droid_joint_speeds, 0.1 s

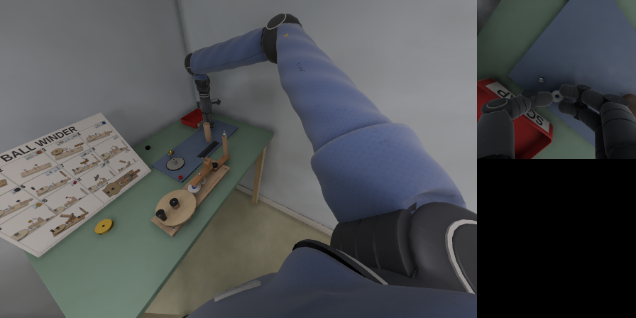R joints 107 22 -128 64 -69 27 -31, 984 -267 22, 0 0 -100, -96 29 0, 9, tips 0 -17 159, 15 14 160, -15 14 160. Torso joints 589. Base. Camera 132 -42 577, 63 -32 -71, -45 -89 0

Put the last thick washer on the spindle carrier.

[0.15, 0.00, 0.02, 0.00, -0.15, 0.09, -0.07, 1.00, 0.000, 0.000, 0.000, 0.000, 0.000, 0.000, 0.000, 0.000, 0.000, 0.000, 0.000, 0.000, 0.00]
